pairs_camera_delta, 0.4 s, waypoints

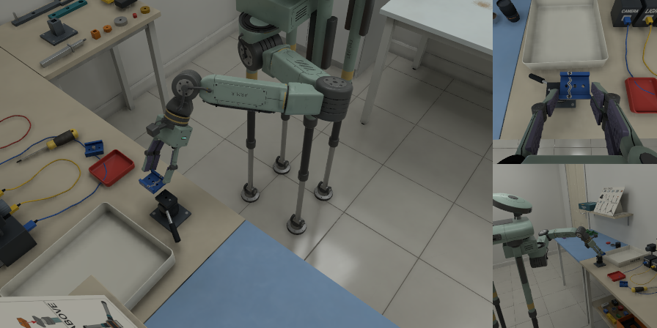R -232 18 1145, -36 87 35, -76 -49 43, 55. Base. Camera 1025, -1 -65 -76

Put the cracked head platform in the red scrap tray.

position x=-117 y=-56 z=+86 grip=-6 | base forward=+0 left=+0 turn_left=+0.0
